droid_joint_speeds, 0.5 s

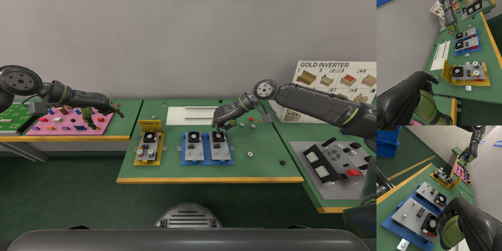R joints 86 54 -89 107 112 -60 -44, 421 -136 77, 0 0 -100, 0 100 0, 0, tips 21 44 80, 16 53 126, 6 44 74, -10 40 66, -22 39 60. L joints 81 80 -71 111 108 -66 -25, 419 304 146, 0 0 -100, -58 82 0, 59, tips 15 4 124, 15 -97 125, 7 -44 74, -10 -40 66, -21 -39 59. Torso joints 340. Base. Head 0 50. Camera 99 1 500, 64 0 -77, 0 -100 0

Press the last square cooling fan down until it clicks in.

[-0.02, 0.00, 0.00, -0.01, -0.01, 0.01, -0.02, 1.00, 0.000, 0.000, 0.000, 0.002, -0.004, -0.002, 0.000, 0.000, 0.000, 0.000, 0.000, 0.000, 0.000, 0.000, 0.000, 0.00, 0.00, 0.00, 0.00, 0.00, 0.00, 0.00, 0.38, 0.000, 0.000, 0.000, 0.000, 0.000, 0.000, 0.000, 0.000, 0.000, 0.000, 0.000, 0.000, 0.000, 0.000, 0.000, 0.000, 0.000, 0.000, 0.000, 0.00, 0.00]
